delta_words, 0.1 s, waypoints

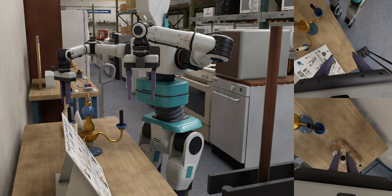R -450 400 1692, 0 100 0, -81 0 59, 24. L -22 268 1210, 0 100 0, 99 0 -10, 78. Base. Camera 597, 0 22 98, 100 0 0

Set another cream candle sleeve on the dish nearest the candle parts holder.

R right 32 up 46 near 77 tipaway 0 close 6 L right 0 tipaway 0 B500500500
